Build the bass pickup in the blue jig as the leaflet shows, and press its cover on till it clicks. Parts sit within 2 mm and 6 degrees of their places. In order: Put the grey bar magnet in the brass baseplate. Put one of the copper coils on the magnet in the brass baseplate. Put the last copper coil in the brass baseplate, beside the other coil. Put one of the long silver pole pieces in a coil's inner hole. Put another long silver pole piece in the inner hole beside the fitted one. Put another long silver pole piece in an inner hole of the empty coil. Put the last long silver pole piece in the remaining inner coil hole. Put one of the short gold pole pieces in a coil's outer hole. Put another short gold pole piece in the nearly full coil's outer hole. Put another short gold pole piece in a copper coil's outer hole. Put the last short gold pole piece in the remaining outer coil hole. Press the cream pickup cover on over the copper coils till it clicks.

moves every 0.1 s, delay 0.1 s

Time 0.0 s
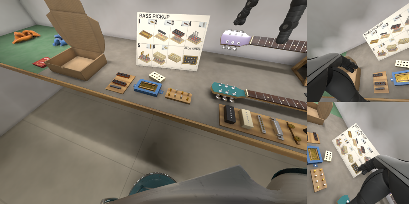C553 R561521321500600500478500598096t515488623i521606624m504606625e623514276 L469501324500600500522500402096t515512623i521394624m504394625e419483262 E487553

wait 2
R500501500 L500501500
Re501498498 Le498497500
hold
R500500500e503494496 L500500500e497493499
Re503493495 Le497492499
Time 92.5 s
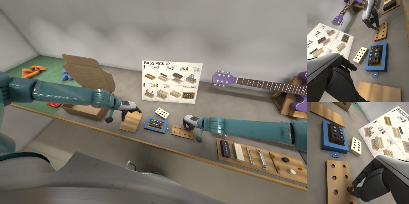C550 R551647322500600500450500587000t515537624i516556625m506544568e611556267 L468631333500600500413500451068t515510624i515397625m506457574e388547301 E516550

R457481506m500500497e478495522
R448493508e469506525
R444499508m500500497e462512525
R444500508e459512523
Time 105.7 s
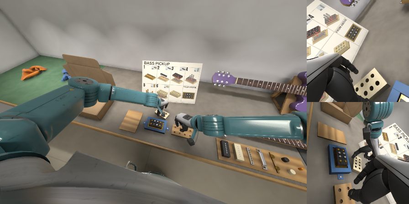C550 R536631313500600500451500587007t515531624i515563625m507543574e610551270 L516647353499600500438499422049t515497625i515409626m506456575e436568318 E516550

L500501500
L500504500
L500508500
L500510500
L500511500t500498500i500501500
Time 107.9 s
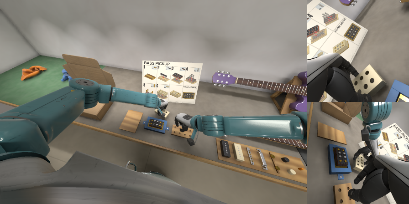C550 R536631313500600500451500587007t515531624i515563625m507543574e610551269 L516644352500600500438500422030t515485624i514424625m506456566e434565320 E516550

L491471482498491501500
L487483475497487501500
L485493471497483502500m500499498
L483500469497482502500
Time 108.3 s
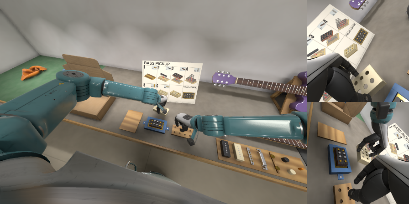C550 R536631313500600500451500587007t515531624i515563625m507543574e610551270 L511633344499600497450497413030t515485624i514424625m506456564e429563319 E516550

L484503470497483502500
L487511476497486501500e500510496
L491520482498491501500e502511496
L495521490499496501500
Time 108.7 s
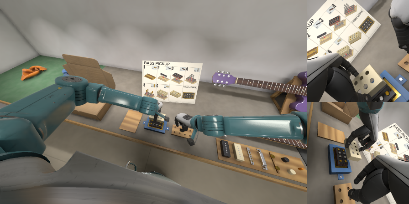C550 R536631313500600500451500587007t515531624i515563625m507543574e610551270 L505636333498600493471493404030t515485624i514424625m506455562e428567318 E516550

L498518496
L500510500
L501504500
hold
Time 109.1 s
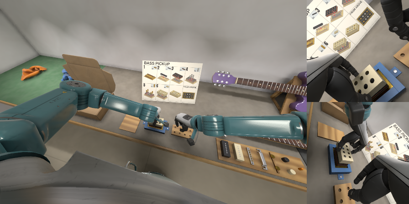C550 R536631313500600500451500587007t515531624i515563625m507543574e610551270 L504642331498600492473492404030t515485624i514424625m506455562e429570316 E516550

L500500500
hold
L501502501499501500500t500478496
L502504501
L501505500499501500500
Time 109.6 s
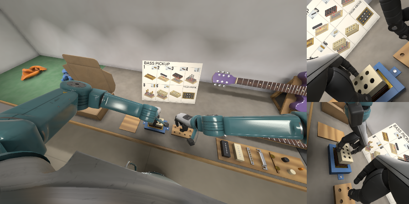C550 R536631313500600500451500587007t515531624i515563625m507543574e610551270 L505643331498600492473491404030t515485624i514424625m506455562e429570316 E516550

L500506499
L499506498502500499500
L499505497506500498500
L500500500500500500500
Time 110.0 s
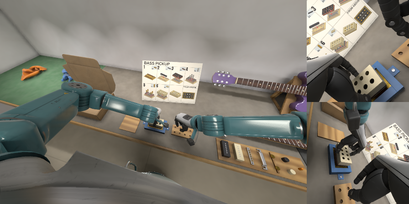C550 R536631313500600500451500587007t515531624i515563625m507543574e610551269 L505645331498600492472492404030t514485624i514424625m506455562e429571316 E516550

hold
hold
hold
hold
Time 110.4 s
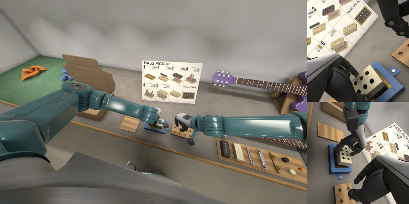C550 R536631313500600500451500587007t515531624i515563625m507543574e610551269 L505645331498600492472492404030t514485624i514424625m506455562e429571316 E516550

hold
hold
L500499500
L500496500
L500495501
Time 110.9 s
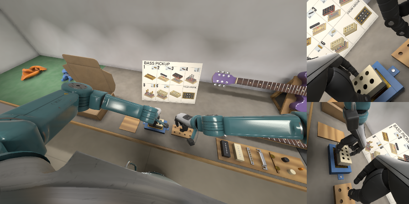C550 R536631313500600500451500587007t515531624i515563625m507543574e610551270 L505644331498600492472492404030t514485624i514424625m506455562e429571316 E516550

L500497501500499500500
L500500501499498501500
L500503499499498501500
L500504498500499500500
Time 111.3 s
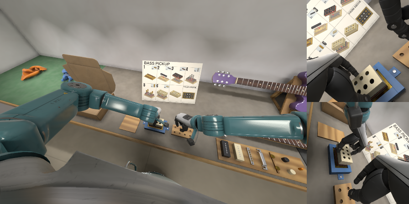C550 R536631313500600500451500587007t515531624i515563625m507543574e610551270 L505643331497600492474491404030t514485624i514424625m506455562e429571316 E516550

L500505497502500499500
L500505497506500498500
L499505497507500498500
L499505498
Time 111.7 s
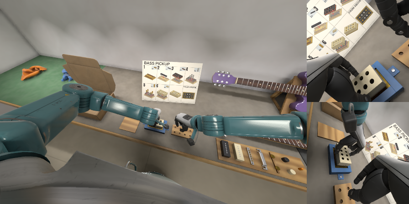C550 R536631313500600500451500587007t515531624i515563625m507543574e610551269 L505645330499600497474497403030t514485624i514424625m506455562e429574315 E516550

L499506500
L500507500
L500506500
L500505499
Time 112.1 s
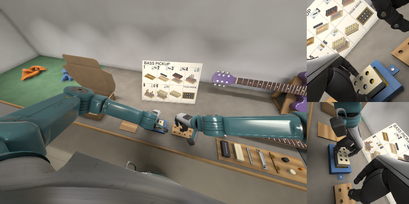C550 R536631313500600500451500587007t515531624i515563625m507543574e610551269 L505648330500600499474499403030t514485624i514424625m506455562e429575314 E516550

hold
hold
L500501500t503476495i504524495
L500503500t504466491i505533490m500500501
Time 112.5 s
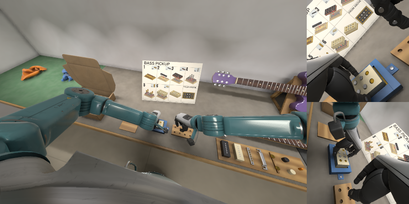C550 R536631313500600500451500587007t515531624i515563625m507543574e610551269 L505649330500600499474499403030t514484624i515424625m506455562e429575314 E516550

L500506499t504465491i505534490
L500509499500500500500t504465490i504534489
L500511499
L500513499
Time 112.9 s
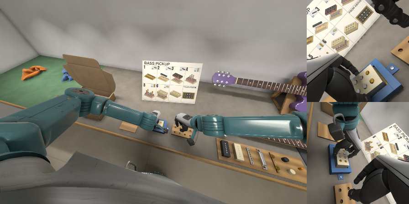C550 R536631314500600500451500587007t515531624i515563625m507543574e610551270 L505650331500600500474500403029t513484624i517424625m506455563e430576314 E516550

L500514499i503534489
L500515498
L499516498
L499516498
L499516498
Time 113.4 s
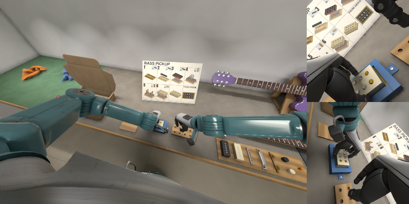C550 R536631314500600501451500587007t515531624i515563625m507543574e610551270 L505650331501600500474500403030t512485624i516425625m506455563e430576314 E516550

L499516498
hold
L499516498
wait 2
L500501500
L499501499t504472495i503525494
